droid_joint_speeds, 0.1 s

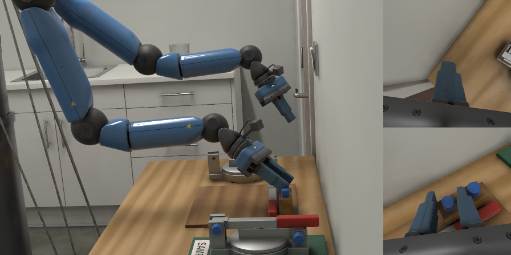R joints 9 10 82 -29 -44 -144, 648 -385 78, 68 -45 -57, -55 -83 0, 32. L joints -13 43 51 16 -64 111, 761 7 145, 45 -36 -82, -89 -28 -36, 0. Torso joints 765. Base. Camera 324 -1852 584, 7 97 -23, 99 -9 -7

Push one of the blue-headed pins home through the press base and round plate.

[0.00, 0.00, -0.01, 0.00, 0.00, 0.00, 1.00, 0.00, 0.01, -0.02, 0.00, 0.01, 0.00, 1.00, 0.000, 0.000, 0.000, 0.00]
